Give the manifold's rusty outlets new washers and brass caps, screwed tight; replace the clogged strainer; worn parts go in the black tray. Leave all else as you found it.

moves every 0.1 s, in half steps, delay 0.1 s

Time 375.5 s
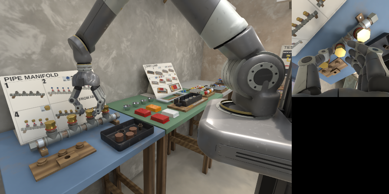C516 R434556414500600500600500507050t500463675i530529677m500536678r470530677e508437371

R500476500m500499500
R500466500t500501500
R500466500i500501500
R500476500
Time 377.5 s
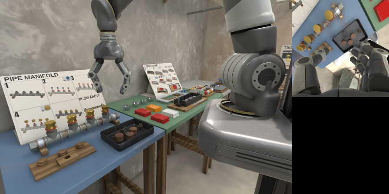C516 R465528401499600501600501507070t500453676i530545678m500545678r470545678e547416364

hold
R502500499
hold
hold
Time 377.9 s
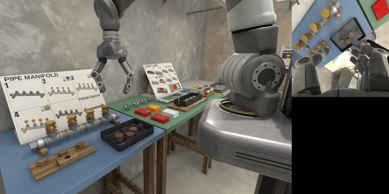C516 R466528401500600500600500507070t500453676i530545678m500545678r470545678e548416364

hold
hold
hold
hold
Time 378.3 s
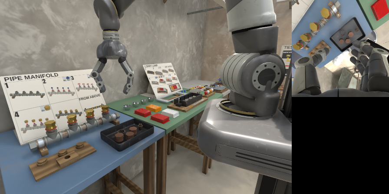C516 R467528401500600500600500507070t500453676i530545678m500545678r470545678e548416364

hold
hold
hold
hold
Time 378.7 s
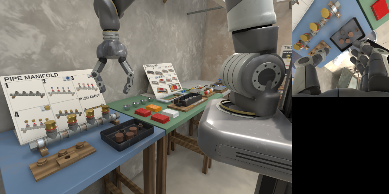C516 R467528401500600500600500507070t500453676i530545678m500545678r470545678e548416364

done
